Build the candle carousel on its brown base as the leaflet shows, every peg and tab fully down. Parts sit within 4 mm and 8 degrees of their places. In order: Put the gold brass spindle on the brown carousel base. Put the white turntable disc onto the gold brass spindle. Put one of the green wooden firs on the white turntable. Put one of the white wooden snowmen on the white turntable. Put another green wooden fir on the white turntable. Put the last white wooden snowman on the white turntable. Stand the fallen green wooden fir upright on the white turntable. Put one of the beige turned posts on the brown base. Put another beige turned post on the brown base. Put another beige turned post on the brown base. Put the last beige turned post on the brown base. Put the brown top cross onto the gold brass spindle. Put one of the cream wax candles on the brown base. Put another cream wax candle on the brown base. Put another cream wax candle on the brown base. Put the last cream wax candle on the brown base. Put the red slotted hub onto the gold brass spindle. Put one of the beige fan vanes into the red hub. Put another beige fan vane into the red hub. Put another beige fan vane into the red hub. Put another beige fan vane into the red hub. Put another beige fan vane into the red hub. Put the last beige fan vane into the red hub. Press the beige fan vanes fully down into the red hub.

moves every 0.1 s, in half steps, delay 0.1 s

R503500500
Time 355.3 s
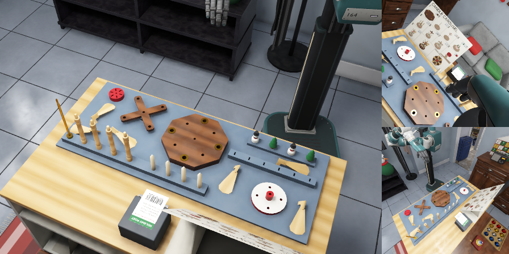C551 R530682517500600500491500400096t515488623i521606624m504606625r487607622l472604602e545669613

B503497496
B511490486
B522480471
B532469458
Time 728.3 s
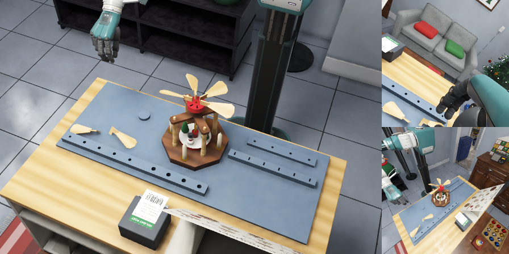C551 R440715503503598479460482410015t515532624i524562626m506561625r490541566l479539560e472666613

B497469500
B498473500
B498478500
B499483500
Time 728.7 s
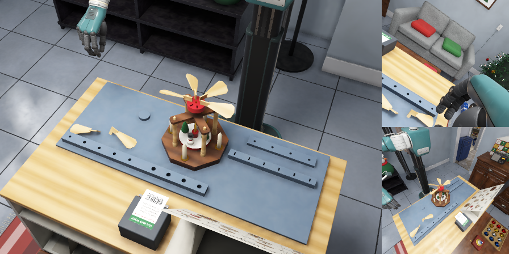C551 R429715510503598479460482410015t515532624i524562626m506561625r490541566l479539560e460666620

B499488500
B500494499
hold
hold
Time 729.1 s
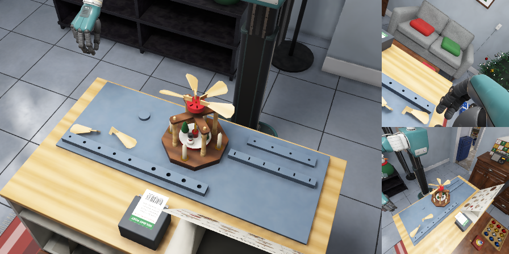C551 R425715512503598479460482410015t515532624i524562626m506561625r490541566l479539560e455666623

hold
hold
hold
R491524484506496498500t500499500m500501500
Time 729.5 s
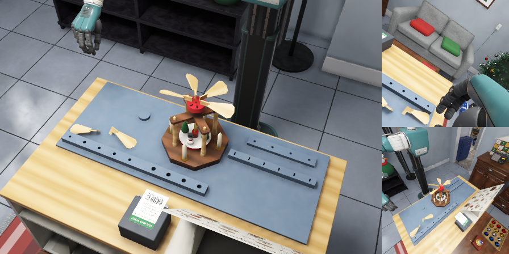C551 R426715512503598479460482410015t515532624i524562626m506561625r490541566l479539560e455666622

R481552463510494494500
R474574446515492492500
R470584441516490491500
R469586440516490491500
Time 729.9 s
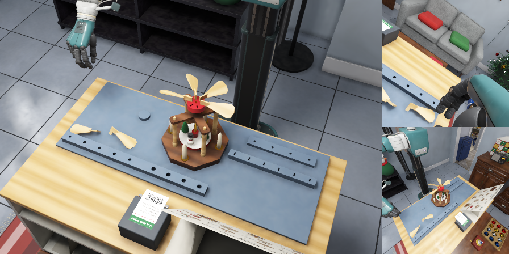C551 R421727504509599487463491407016t515531624i524562626m506562625r490541566l479539560e449664612

R469586440516490491500
R469586440517490493500
R469586440517490493500e484522363
R469584440516490491500
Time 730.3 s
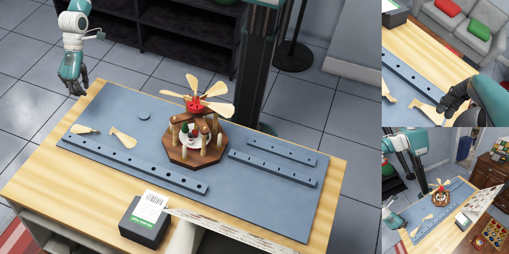C551 R414746492516599501470506405016t515531624i524562626m506562625r490541566l479539560e442664587

R469582440516490491500
R475574450515492492500
R480560459512492495500
R490534477506496498500
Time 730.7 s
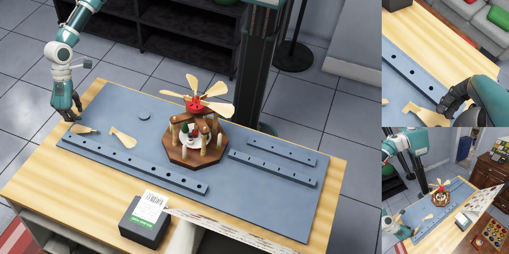C551 R407763480523596514478519404016t515531624i524562626m506562625r490541566l479539560e444674559

R501512492
R500498503
hold
hold
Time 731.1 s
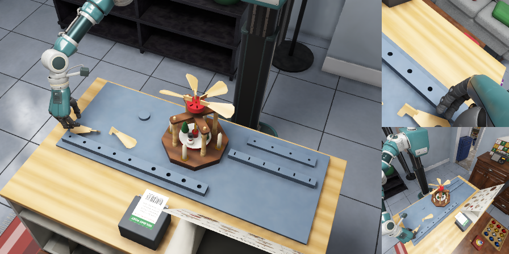C551 R405767478523596515479520404016t515531624i524562626m506562625r490541566l479539560e447681549

hold
hold
R505496503
hold
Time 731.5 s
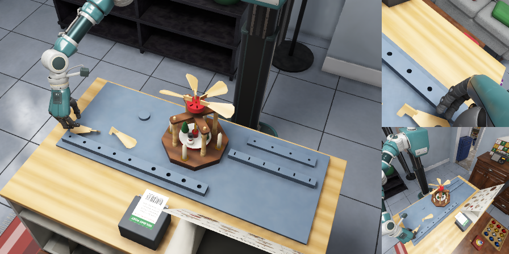C551 R405767478523596515479520404016t515531624i524562626m506562625r490541566l479539560e448681549

R505496503
R507496502
hold
hold
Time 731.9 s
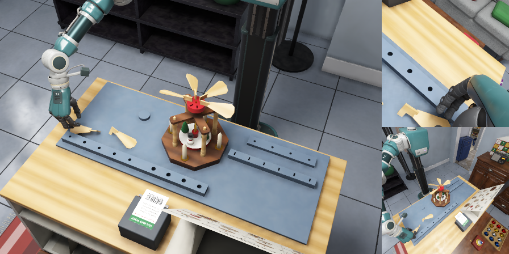C551 R406767478523596515479520404016t515531624i524562626m506562625r490541566l479539560e447680550

R523504496
R543512489
R555518484
R553520485500500500500e500498494
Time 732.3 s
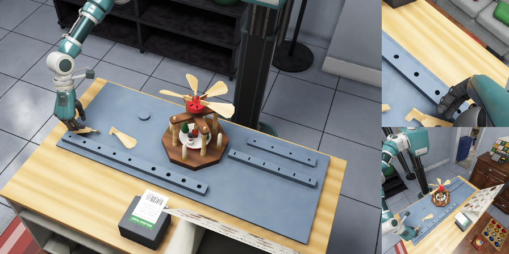C551 R411769477523596515479520404016t515531624i524562626m506562625r490541566l479539560e447680551

R542522490
R527524498
R515526505
R511524506
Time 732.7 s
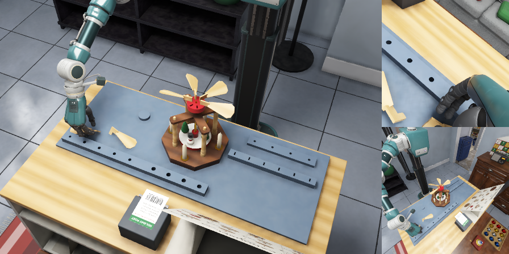C551 R418774475523596516479521404016t515531624i524562626m506562625r490541566l479539560e447680551

R507514505
hold
hold
Rt500503500i500496499m500498500
Rt500505500i500493499m500496500
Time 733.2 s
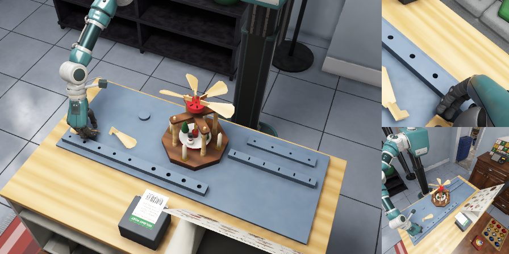C551 R419777475523596515479521404016t515531624i524562626m506562625r490541566l479539560e447682550

Rt500505500i500494500m500496500
Rt500505500i500496500m500496500
Rt500505500i500495500m500496500
Rt500505500i500495500m500496500
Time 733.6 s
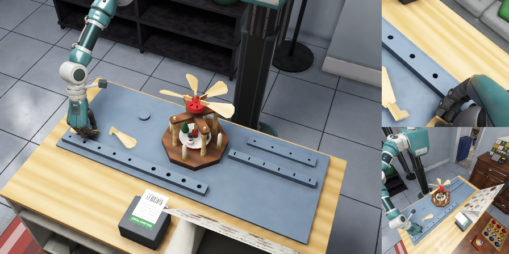C551 R419777475523596516479521404005t515537625i524555625m506557625r490541566l479539560e447682550

Rt500500499i500499500m500495500
R504498502t500505498i499498498m500499499
Rt501511496i498495497m500498498r500500498l500501498
Rt502516494i498493497m500497497r500500497l501500497
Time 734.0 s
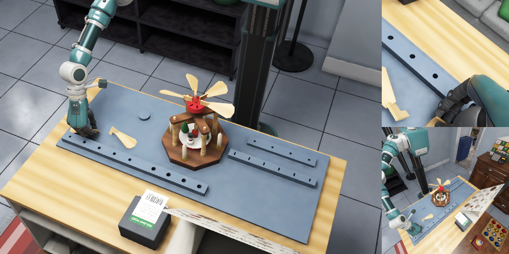C551 R419777475523596516479521404002t515537624i524554625m506554625r490541566l479539560e447682550

R504496502t502515495m500495498
R504484502m500495498r500500497l501500497
R504472502t502513496i498492497r500500497
R501466502l500500498
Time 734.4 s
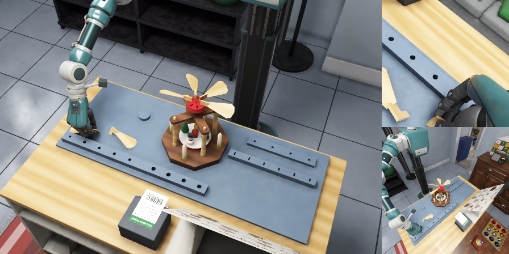C551 R419775475524596515479521404000t515540624i524554625m507555625r491541562l480539556e447681551

R501468502r499500497l500500498
R504480502
Rr500501497l500501498
hold
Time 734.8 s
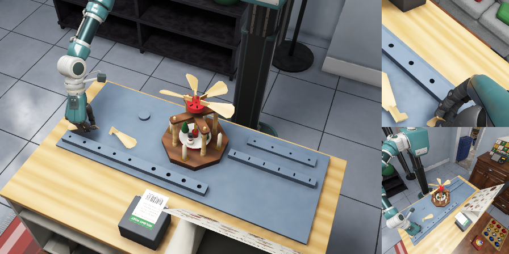C551 R419770475523596515479520404000t515540624i523553625m507555625r490540559l479539554e446677553

hold
R506476500500498500500r499501498l500501499
R514456495501496502500
R537446481501490504500e495462497
R562450464500482506500e499462487
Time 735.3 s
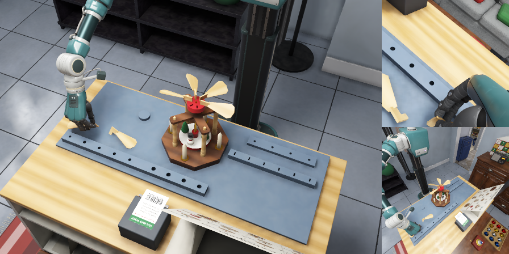C551 R420766475523596516480521404000t515540624i523553625m507555625r490542557l478541552e445675554

R577448454501478507500e503464479
R585448452501476507500e505468472
R588446449501474507500e509466468
R588446449501474507500e511466464
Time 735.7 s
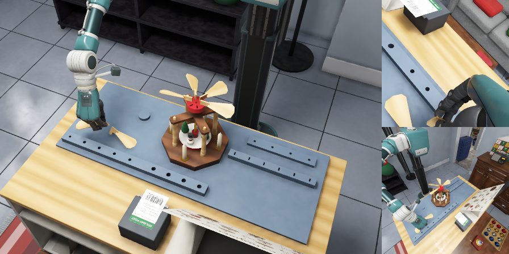C551 R434756466516597519494520402000t515540624i523553625m507555625r490542556l478541552e445666551

R591446452499474508500e514468461
R591446458499474508500e515466466
R594444468499474508500
R598444478498474507500
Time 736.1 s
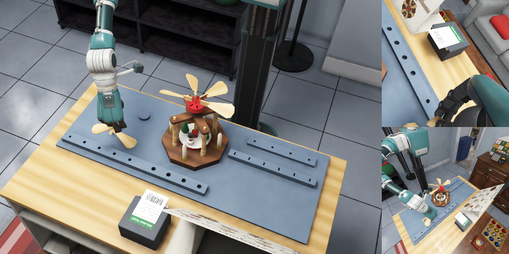C551 R452745456507598521512520403000t515540624i523553625m507555625r490542556l478541552e447658543

R601446494498474507500
R600446505498474507500e511456491
R600448514498474507500t503513495m499494497r500501499l500501499e510456494
R601448518498476507500e512460492
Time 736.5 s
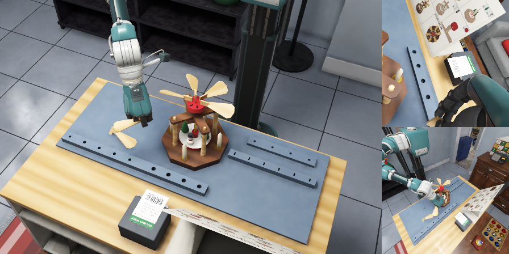C551 R473733454498598520529520406000t515540624i523553625m507555625r490542556l478541552e450649540

R601450521498476507500e512464492
R602450519498474507500e515464487
R599452519498476507500e518466484
R591460519500478506500e520468483
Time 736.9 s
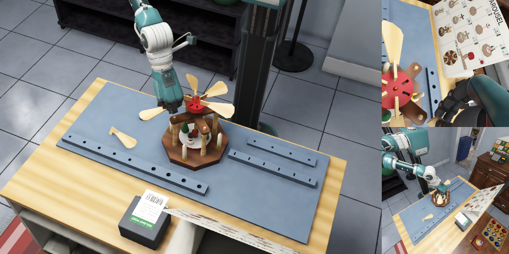C551 R493723458489598517545520413000t515539624i523553625m506554625r490543556l478542551e453641538

R563490514500484503500
R533520508498492501500
R511526504
hold
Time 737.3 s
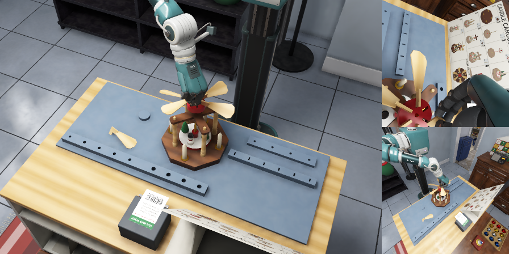C551 R506720460484598514554521419000t515539624i523553625m506554625r490543556l478542551e456637534

hold
hold
R504500502t503516494m500494497
R507502502500498500500t504519492i498490496m499492496
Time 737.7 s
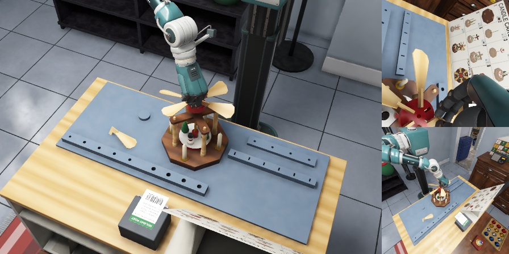C551 R506721460484598514554520418000t515539624i523553625m506554625r490543556l478542551e456637534

R510506502t504520492
R508506501500498500500m499491496
R506506500m500492496
R503504500
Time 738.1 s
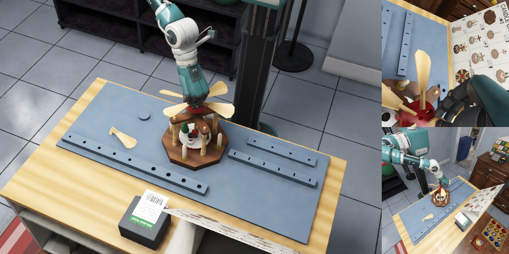C551 R507723460484598514555521419000t515540624i524553625m506554624r490543556l478542551e456638533

R501504502
R500504500
R502504499
R504498502
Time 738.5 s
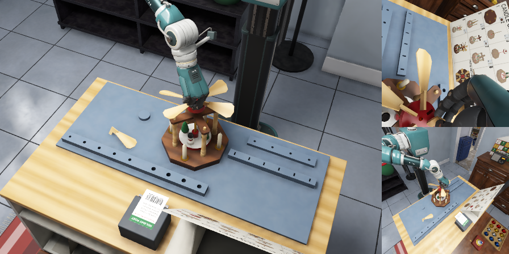C551 R507723460484598514555520419000t515540624i524553625m506554625r490543556l478542551e456639533

hold
hold
hold
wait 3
R506498498
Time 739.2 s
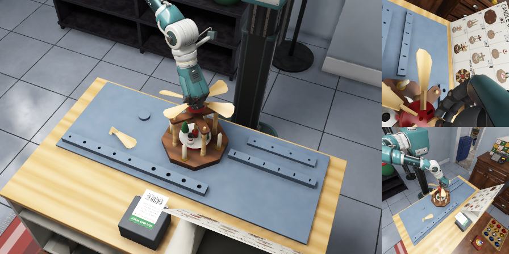C551 R507723460484598514555520419000t515540624i524553625m506554625r490543556l478542551e456639533

R507500496498498501500
R507500496496498498500
R504500499492498494500
R501500504485496489500
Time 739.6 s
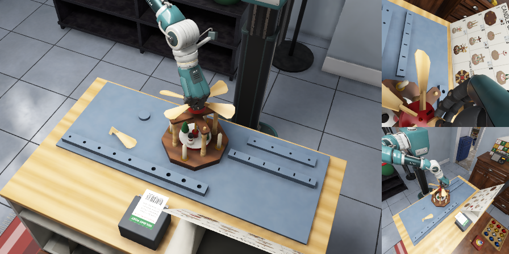C551 R508723459484598513556519419000t515540624i524553625m506554625r490543556l478542551e456639533

R498502510481496487500
R496502511480496486500
R498504510480496486500
R498504510481498487500
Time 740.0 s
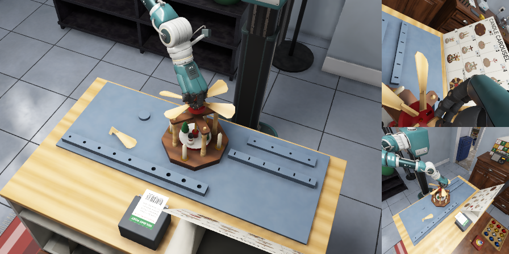C551 R507723460493600500559504419000t515540624i524553625m506554625r490543556l478542551e451643540

R498504510482498489500
R499504508482498489500
R499504508484498490500
R498504510485500492500
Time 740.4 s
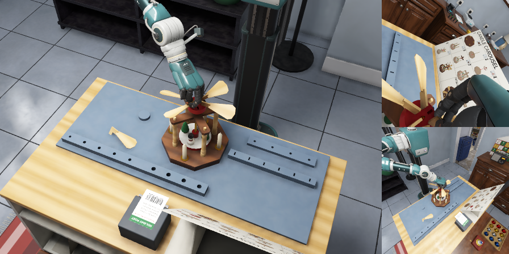C551 R507724461502599487560488421000t515540624i524553625m506554625r490543556l478542551e447648548

R499506508488502495500
R501508507494504500500
R503508503501506502500e498500501
R503510500506504500500
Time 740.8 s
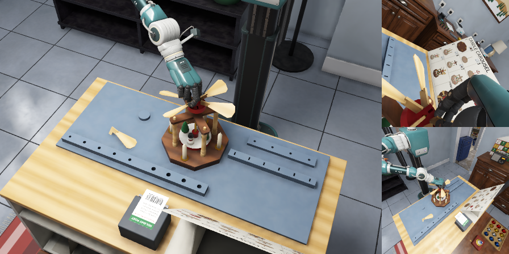C551 R506724463505597478558479421000t515540624i524553625m506554625r490543556l478542551e445652553

R503512500506502498500
R501512502505500496500
R501512502503500497500
R503498503500500503500
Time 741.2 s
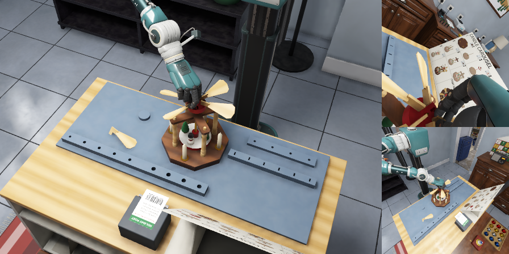C551 R506726462507598482556481420000t515540624i524553625m506554625r490543556l478542551e445651551

hold
hold
hold
hold
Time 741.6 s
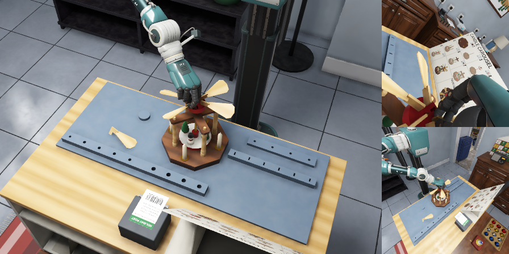C551 R506726462505598482557482420000t515540624i524554625m506554625r490543556l478542551e445651552

hold
R504500502t502510497i499494498m499495498
Rt500501500i500499500m500499500
Rt500499500i500501500m500501500
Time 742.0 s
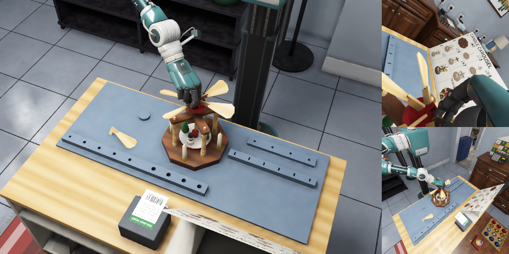C551 R506726463505598482557482420000t515540624i524554625m506555625r490543556l478542551e445651552

Rt500499500i500502500m500502500
Rt500498499i500502499m500502499
Rt500498500i500503500m500503500
Rt501495500i500506500m500505500r500499504l500498503
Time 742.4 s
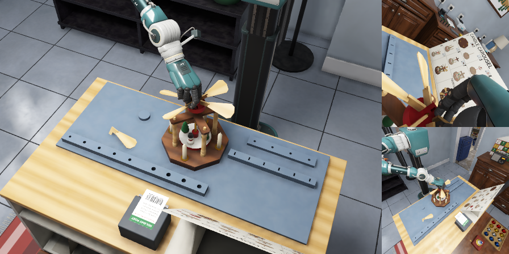C551 R506726463505598482557482420003t515538624i524556625m506557625r490543556l478542551e445651552

Rl500499503
Ri499503500r500498507l501498506
Rt500498500r500499504l501500504
R503488503l500500503
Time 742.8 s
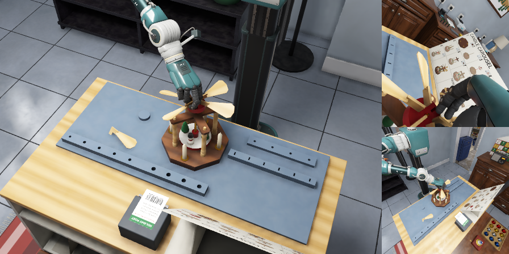C551 R506726463505598482557482420013t515533624i524561625m506561625r490541560l478540554e445651552

R501468502501498502500r500500502l500500502
R490462504504492505500r500500502
R473476505508480506500r500500502e496500514
R458488507511472506500r500500502l501500501
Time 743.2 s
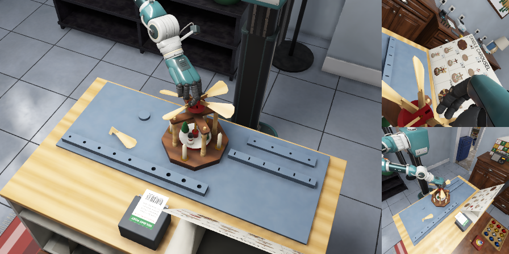C551 R504721463505598483559483421014t515532624i523561625m506562625r490541564l478540558e445648553

R444492509514464509500
R426492509518450514500
R414492511520440514500l500499501
R409492511522436516500
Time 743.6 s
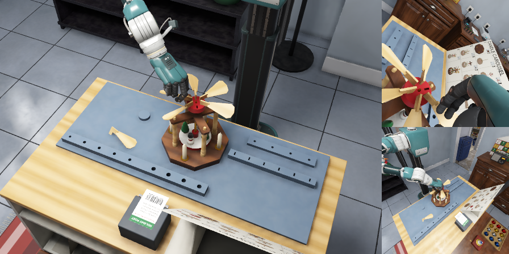C551 R491719464500600492578495437014t515532624i523561625m506562625r490541566l479540559e444653555

R410498512521436518500
R418510513518436521500e519500443
R428528512515438524500e522498443
R438546509511438525500
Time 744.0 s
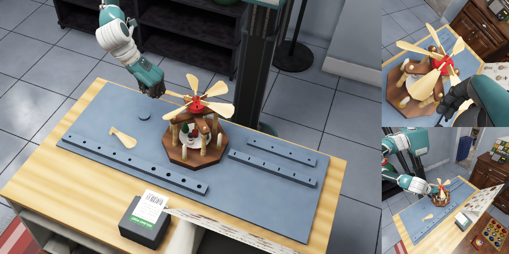C551 R472720467489599502597511479014t515532624i523561625m506562625r490540566l478539560e447655546

R448564508507438529500
R460582509502438530500
R468596509499438530500e515524468
R473602508498438531500
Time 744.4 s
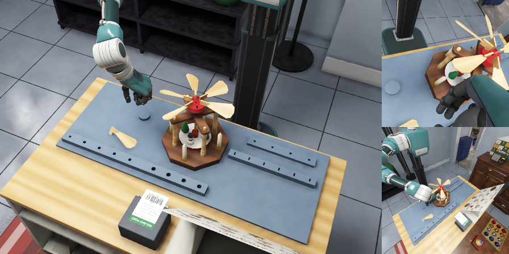C551 R459733468471596497593529523014t515532624i523561625m506562625r490540566l478539560e450658537

R474602507495436531500
R475602508495438528500
R477596510497442527500
R480582507497450524500e509528489
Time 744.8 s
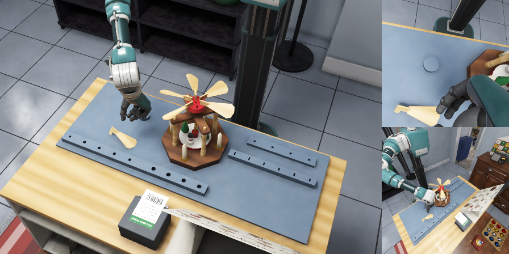C551 R453755469457587477566547559014t515532624i523561625m506562625r490540566l478539560e452664533

R487556503498464515500e508520491
R497526503498484507500e505510493
R500506503500496503500
hold
